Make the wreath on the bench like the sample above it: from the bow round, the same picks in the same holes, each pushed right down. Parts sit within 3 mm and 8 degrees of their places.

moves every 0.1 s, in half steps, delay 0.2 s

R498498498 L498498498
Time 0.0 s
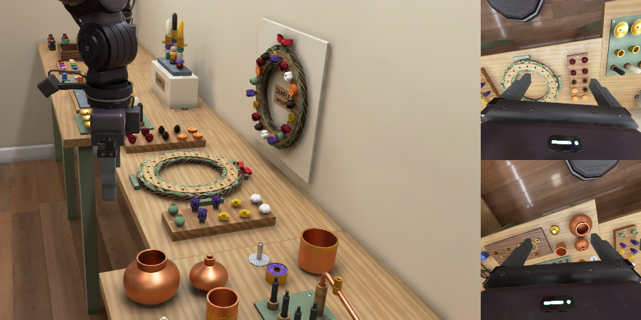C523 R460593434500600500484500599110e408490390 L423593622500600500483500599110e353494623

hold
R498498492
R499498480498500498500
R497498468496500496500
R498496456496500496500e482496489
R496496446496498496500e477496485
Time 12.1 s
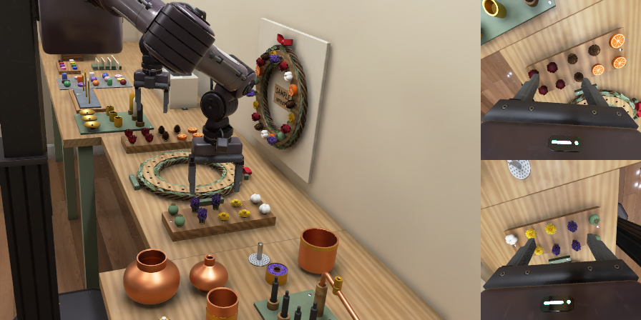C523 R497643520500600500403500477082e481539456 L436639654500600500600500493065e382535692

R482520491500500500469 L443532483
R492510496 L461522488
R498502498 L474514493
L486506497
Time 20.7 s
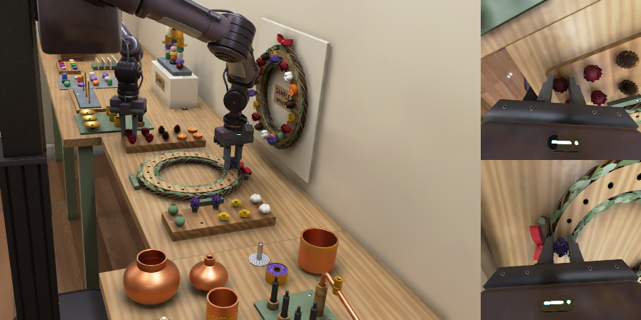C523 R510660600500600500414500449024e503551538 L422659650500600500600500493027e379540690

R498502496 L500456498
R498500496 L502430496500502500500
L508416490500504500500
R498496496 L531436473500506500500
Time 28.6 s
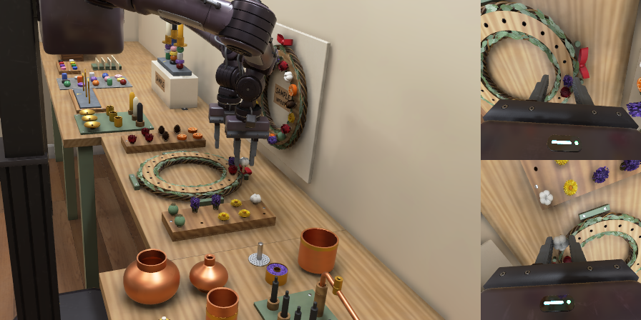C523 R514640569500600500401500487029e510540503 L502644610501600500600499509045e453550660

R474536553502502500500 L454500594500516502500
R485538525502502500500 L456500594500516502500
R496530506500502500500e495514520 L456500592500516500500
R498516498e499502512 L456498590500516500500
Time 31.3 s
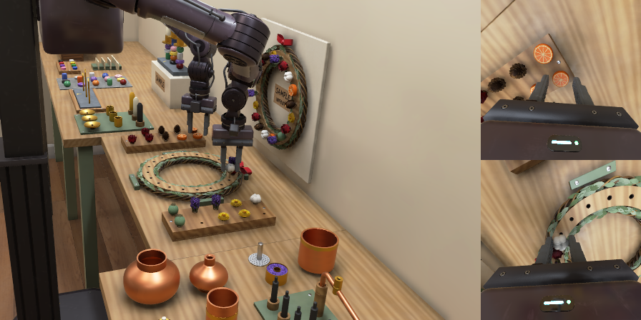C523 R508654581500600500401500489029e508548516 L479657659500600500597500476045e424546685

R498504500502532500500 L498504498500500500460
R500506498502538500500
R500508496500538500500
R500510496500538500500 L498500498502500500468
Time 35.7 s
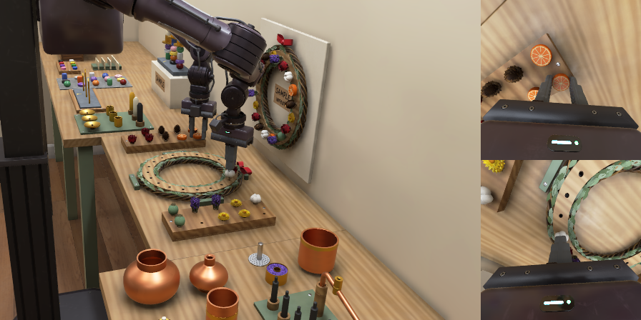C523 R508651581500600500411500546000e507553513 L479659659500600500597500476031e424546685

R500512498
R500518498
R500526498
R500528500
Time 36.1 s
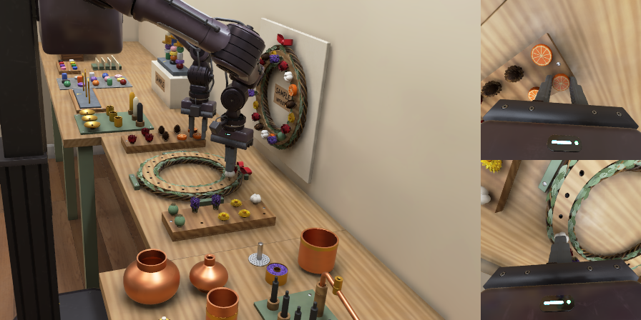C523 R508653581500600500411500546000e506553514 L479659659500600500597500476031e424546685

R498526500
R496526500
hold
hold
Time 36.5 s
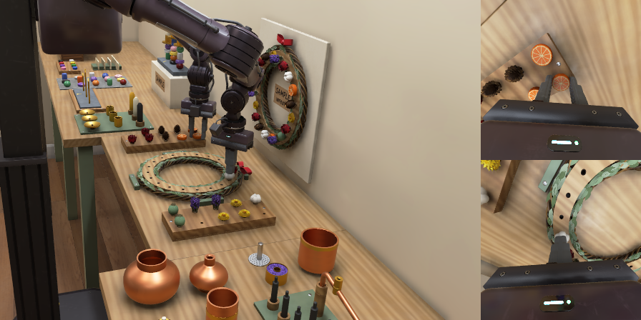C523 R508654581500600499411501546000e506554515 L479659659500600500597500476031e424546685

R496506498 L500478500
R496488498502500500535 L500454498
R496476498e506484494 L500422496
R498470490502498500500 L501406486500502500500
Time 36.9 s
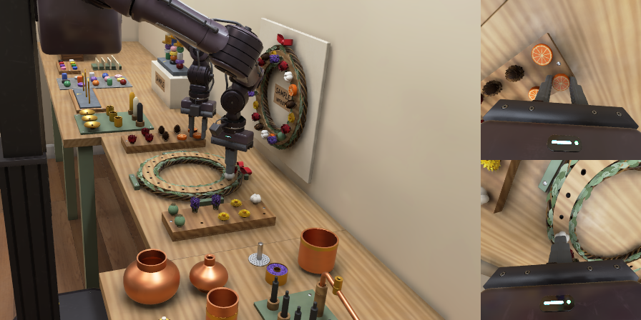C523 R508654581500600499411500546000e506554514 L479656659500600500597500476031e423544686

R501474470500490500500 L508426454500504500500e520472499
R506480450500478500540 L518460419500504500500
R513488435500470500535 L527484399502506500500
R515494427500466500500 L531496393
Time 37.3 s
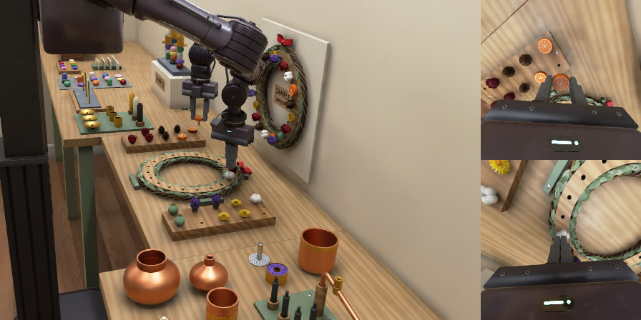C523 R508649577500600500409501540015e508549508 L481640653500600500597500474031e425539687

R515496427500464500500 L529500393500504500500
R511498426500464500500 L527500395498506500500
R511500426500464500500 L525498395e571514437
R511500428500464500500 L525498395500504500500e571506431
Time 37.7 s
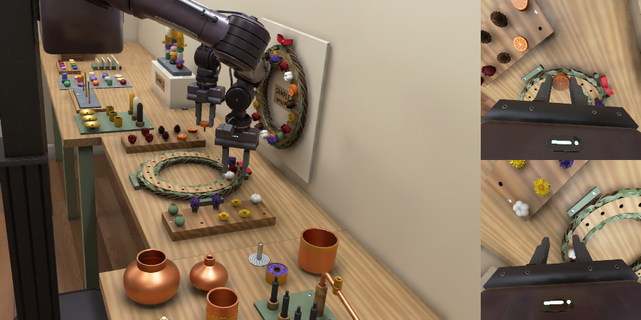C523 R512648561500600500401500515042e506544493 L488639629500600500595500470031e441544676

R513498429500464500500 L525498397500506500500e572496423
R513498429500462500500 L527500397500504500500e564496419
R511500430500462500500 L527498397500504498500e554506414
R511500436500464500500 L525498397500506498500e550498408
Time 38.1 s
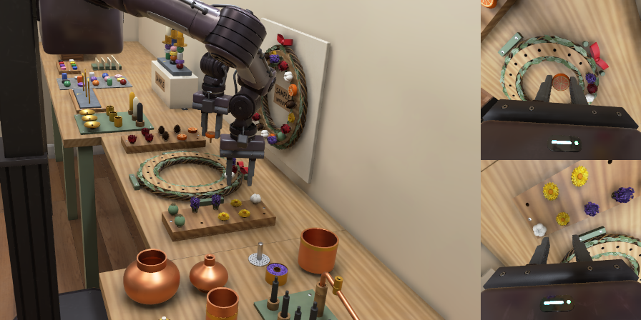C523 R515647545500600500401500487042e502539481 L494639606500600500594500467031e456544659

R508498448500464500500 L525498397e546488404
R504498460500464500500 L524502403500504500500e537492402
R503498472500470498500 L518524423500506500500
R503498484498478498500 L512544449
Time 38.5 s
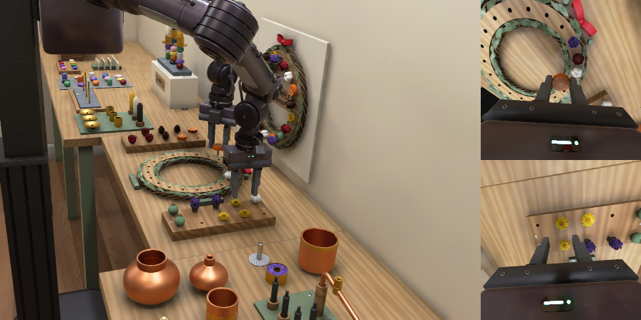C523 R518648532500600500409500459042e498536472 L500639582500600500593500464031e466543638

R498498494498488500500 L505546476498504498500e496534460
R498498500 L500534496e493528482
R498498502500500500500 L498518504
L496504502
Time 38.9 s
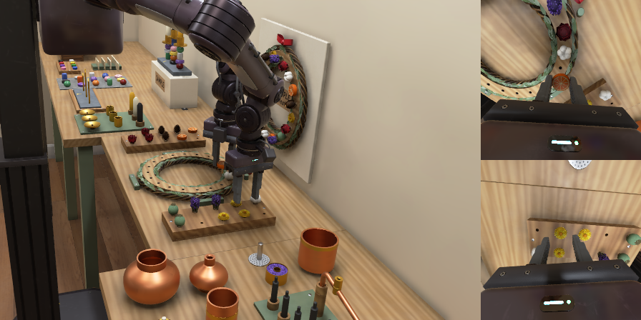C523 R519648528500600500415500447042e498535471 L503648572500600500592500460031e466549628

L496498500500500500500
hold
hold
hold
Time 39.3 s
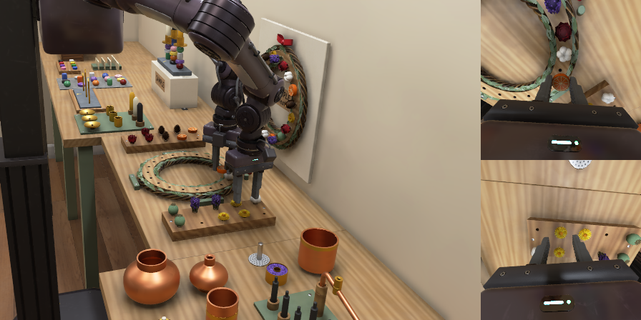C523 R519648528500600500415500447042e498535471 L503649572500600500592500460031e466549628

R496498504 L498500506
hold
R498498504 L496498504
R498498502
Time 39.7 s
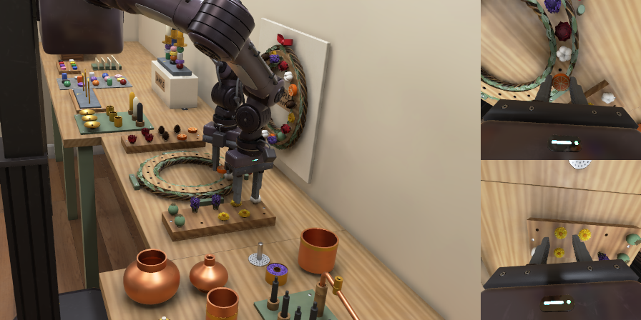C523 R518648528500600500415500447042e498535471 L503649573500600500592500460031e466549629

L498498502
hold
L498502502
L498514504
L498522504
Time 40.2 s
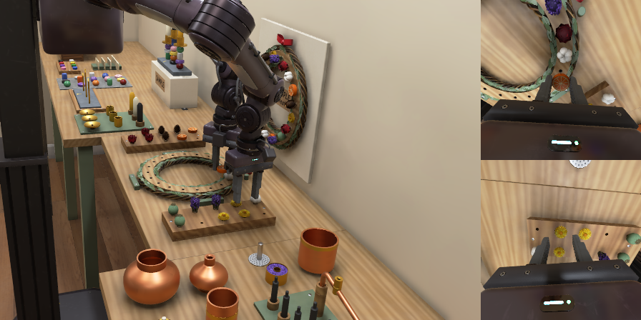C523 R518648529500600500415500447042e498535471 L503649573500600500592500460031e466549629

L498520504
L498516502
L498510500
L496506500500506500500
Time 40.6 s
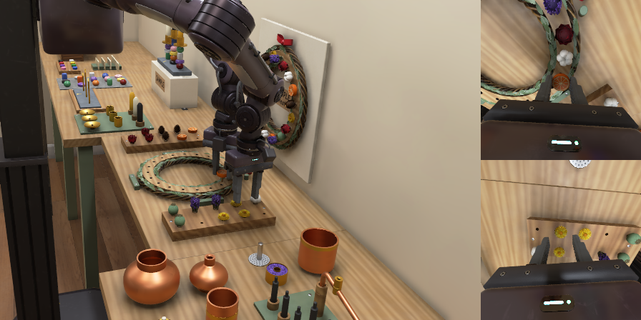C523 R518648529500600500415500447042e498535471 L503654573500600500592500460031e465551627

L496506502500522500500
L496506502500534500500
L498504502500536500500
L498508502500538500500
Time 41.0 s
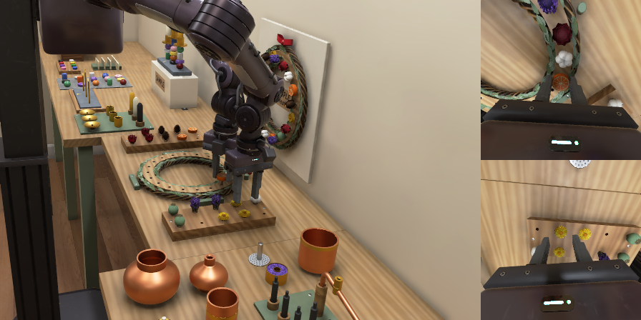C523 R518648529500600500415500447042e498535471 L503656573500600500587500450031e465551626

L498510502500538500500
L498514502500538500500
L498516502500538498500
L498516502500532498500
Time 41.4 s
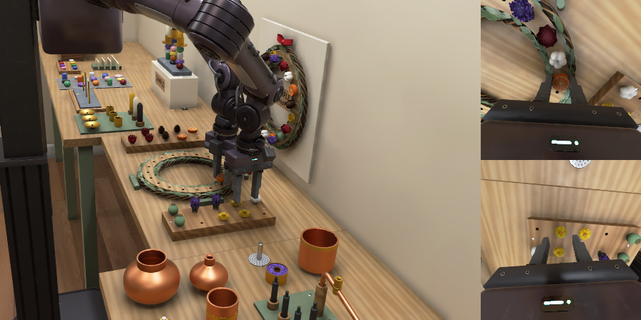C523 R518648529500600500415500447042e498535472 L503657573500600500569500428031e466549625

L498518502500516500500e494514492
L498520502e490520496
L498520502e492516494
L498520502e492514494
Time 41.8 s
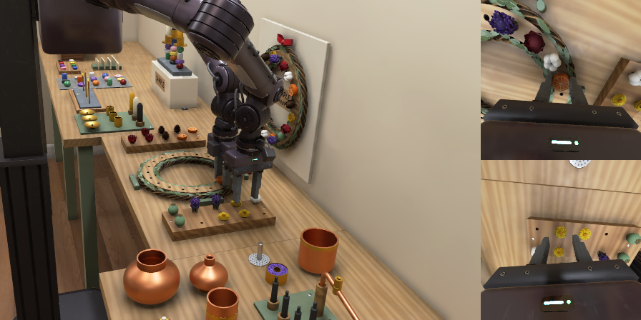C523 R518648529500600500415500447042e498535472 L503658573500600500554500416031e466550624

L498518502
L498516502
L498516502498500500500
hold
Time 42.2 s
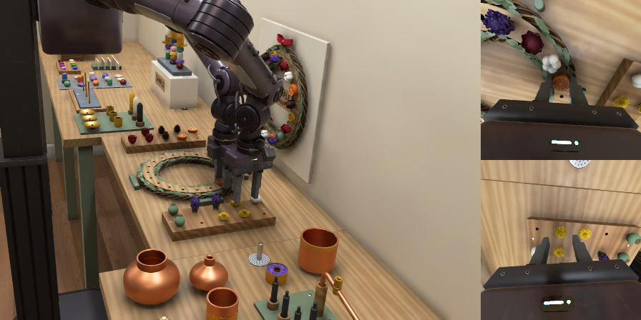C523 R518647529500600500415500447042e498535472 L503660573500600500554500416031e465552623

hold
L496508502500498500513
L496502502
hold
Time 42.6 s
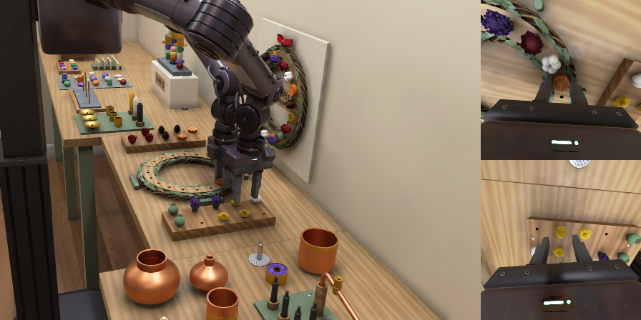C523 R518648529500600500415500447042e498535472 L503660573500600500554500416031e465552623

L498500502
hold
L496500502
hold
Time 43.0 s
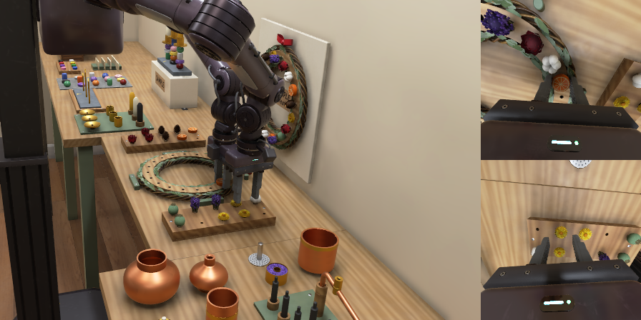C523 R518648529500600500415500447042e498535471 L503660573500600500554500416044e465552624

L496494502
L496476502
L496456504
L489434516500498500500
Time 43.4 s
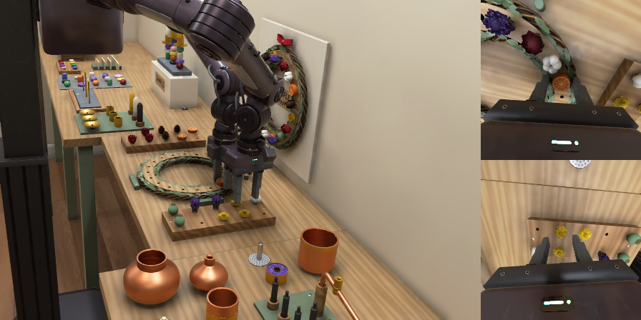C523 R519648529500600500415500447042e498535471 L503659573500600500555500416044e466550625

L479422531500494500494
L459448558500490500500
L444482584500490500500
L436498593500490500500e466492597
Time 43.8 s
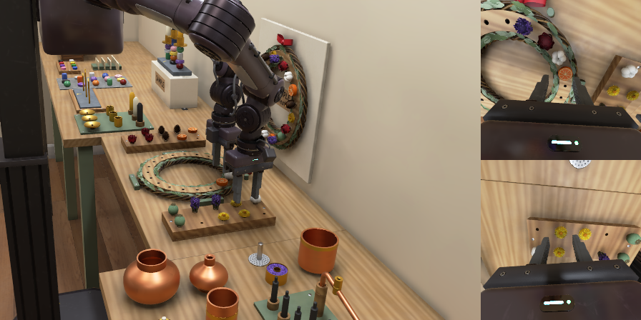C523 R518648529500600500415500447042e498535471 L500645578500600500557500418044e465544639

L436500593500488502500e460488590
L438500591500488502500e454488586
L438500589500490500500
L436500591500490500500
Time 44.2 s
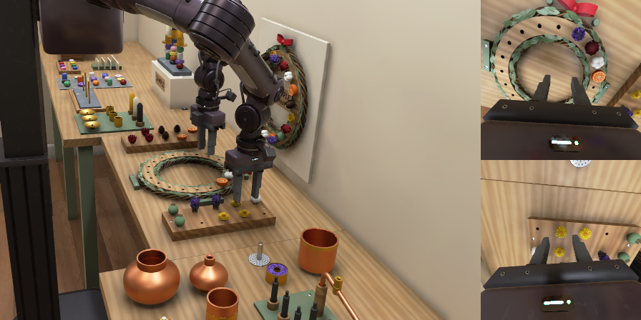C523 R518647529500600500415500447042e498535471 L487644599500600500564500423038e456541660

L438500591500490500500
L438500593500490502500
L438500591500490500500
L438500591500490500500e415476556
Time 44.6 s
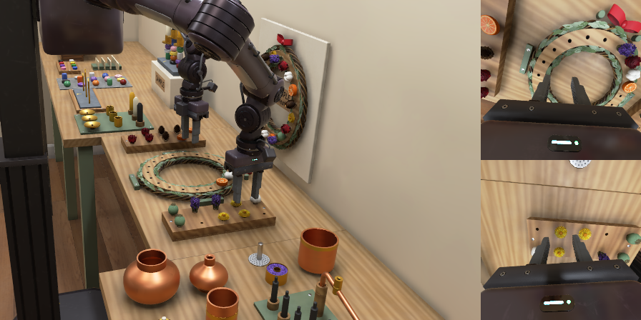C523 R518648529500600500415500447042e498535471 L473644619500600500570500428038e440538678

L440500589500488500500
L444502582500488500500
L451506572500490500500
L466512548502492500500
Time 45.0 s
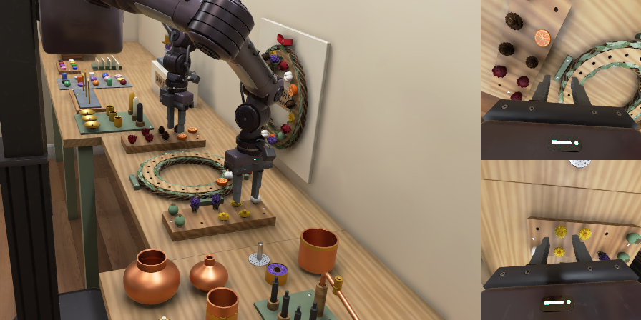C523 R518648529500600500415500447042e498535471 L460644639500600499576499435038e419534690

L479516527502494500500
L491512512
hold
hold
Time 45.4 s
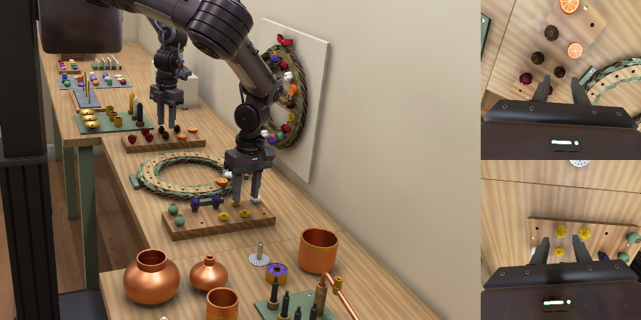C523 R518647529500600500415500447042e498535471 L453647649500600500579500439038e411533692

hold
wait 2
L500498498
L500500496
hold
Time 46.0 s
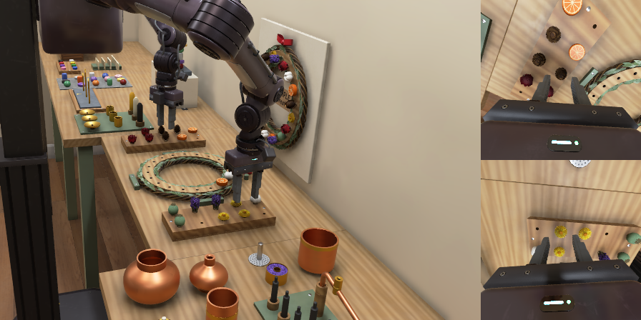C523 R518647529500600500415500447042e498535471 L453648649500600500579500439038e411533692

hold
hold
L498516502
L498534502
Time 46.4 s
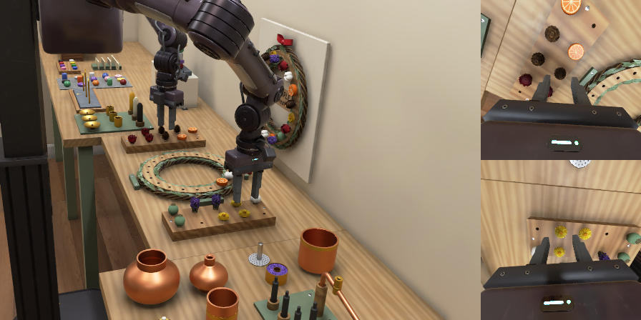C523 R518648529500600500415500447042e498535471 L453648648500600500579500439038e412534692

L498542500
L498538500e518516493
L498526500e518510493
L498514498500500500462
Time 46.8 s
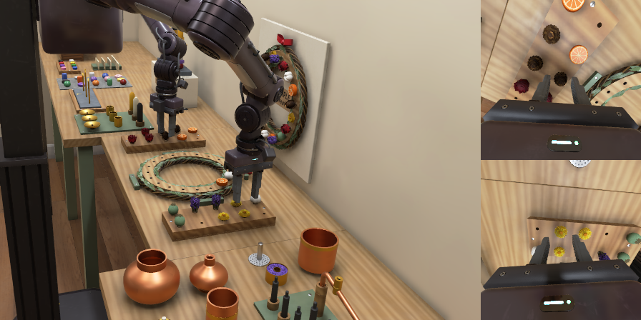C523 R518648529500600500415500447042e498535471 L453656648500600500579500439038e415537691

L498508498
hold
L498500500
hold
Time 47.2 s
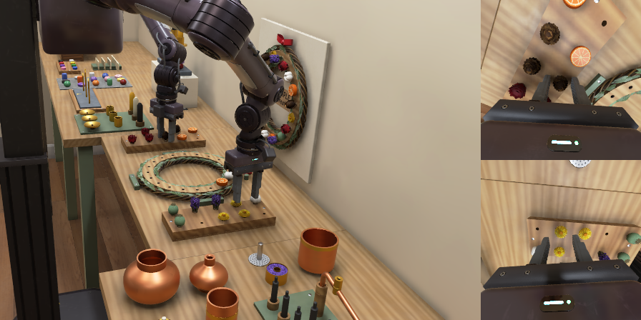C523 R518648529500600500415500447042e498535471 L453659648500600500579500439030e416538690

hold
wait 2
L498482500
L498460500
L500432498500498500500
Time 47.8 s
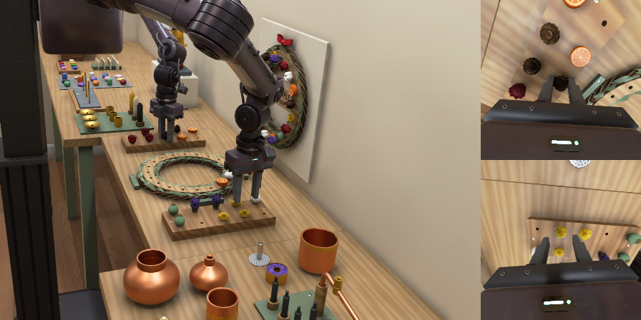C523 R518648529500600500415500447042e498535471 L453658648500600500579500439026e415538690

L502416490
L514428467500496500500
L529450441e557490487
L540476422500498502500e589504472
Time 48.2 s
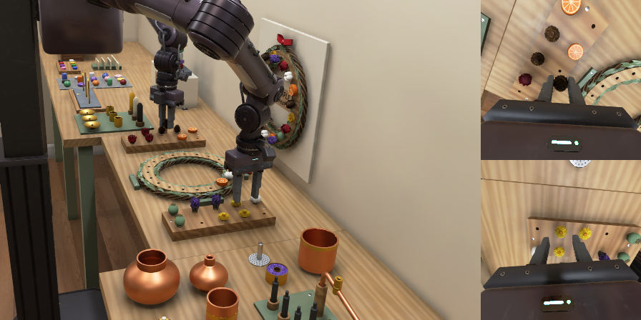C523 R518647529500600500415500447042e498535471 L454643647501600500580500440026e413532692

L544492412500496502500e598516460
L544500408500496500500e594522452
L544500410e589522444
L542498410500496500500e583522438
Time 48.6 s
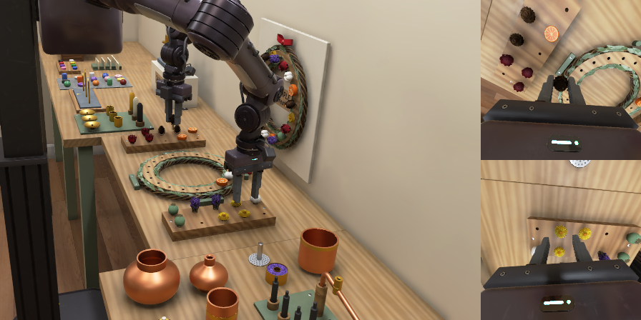C523 R519648529500600500415500447042e498535471 L463638629500600500582500442026e433534684

L542498410e575520435
L544500412498496498500e567518429
L544500412
L542498412500498500500
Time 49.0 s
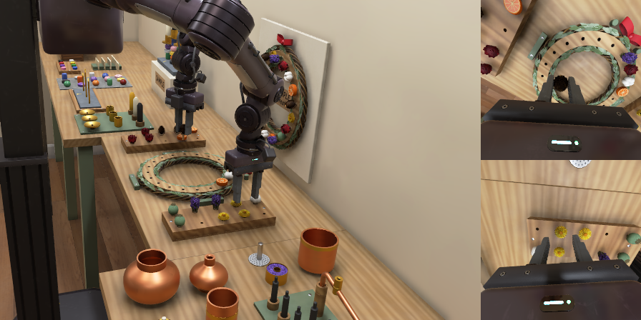C523 R518648529500600500415500447042e498535471 L474638609500600500583500445026e450539669

L542498414500496500500
L544498412
L542498414500496498500
L544498412
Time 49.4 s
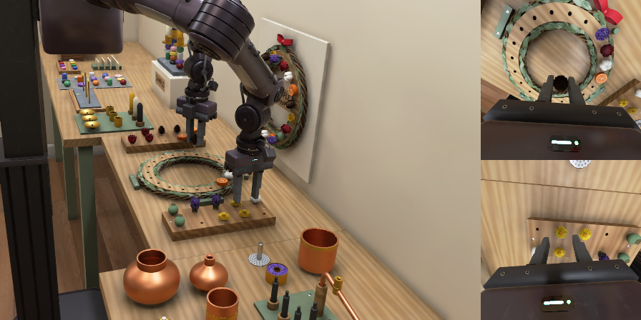C523 R518648529500600500415500447042e498535471 L484639589500600500585500447026e461542650

L542504418500496500500
L529526439
L518546463498498498500
L507544486498498498500
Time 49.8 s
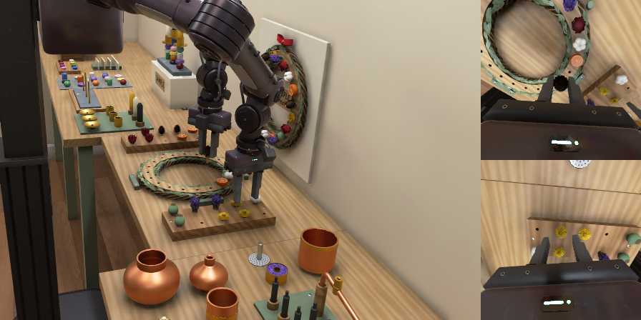C523 R518648529500600500415500447042e498535471 L494640570499600500586501449026e467545631

L500532498500498498500
L498516502500498498500
hold
L496498502
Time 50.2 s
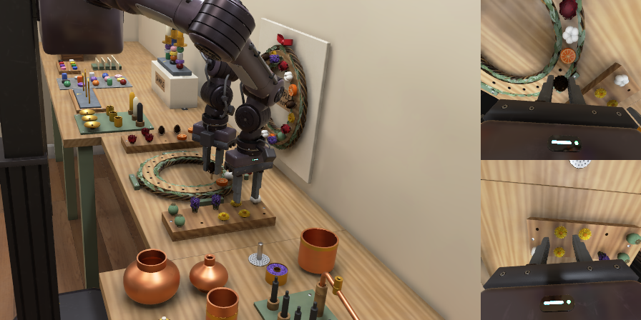C523 R518648529500600500415500447042e498535472 L496649566500600500587500451026e466549627

hold
R498502500 L498500502
R498518500 L498510502
R496534500 L496518504
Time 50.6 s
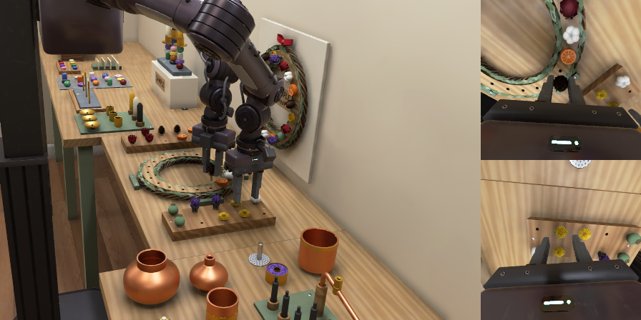C523 R518648529500600500415500447042e498535472 L496649566500600500587500451026e466549627

R498540502 L496520502e500504490
R498538502e509514518 L498518502
R498526500 L498512502
R498514500500500500460 L496508502500502500500
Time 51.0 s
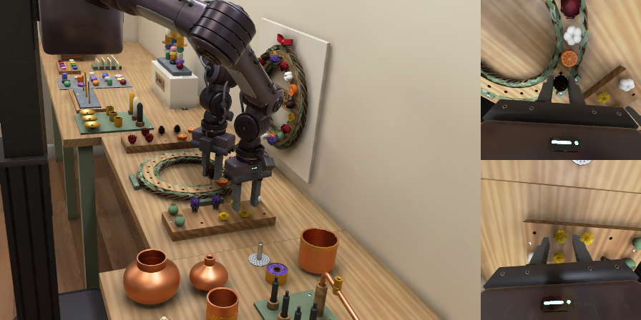C523 R518655529500600500415500447042e499539475 L495653567500600500587500451026e465550626

R496508500500500500460 L496506502500516500500
R498504502500500498460 L498504502500530500500
R498500502 L498504500500536500500
R498498502500500500500 L498508500500538500500
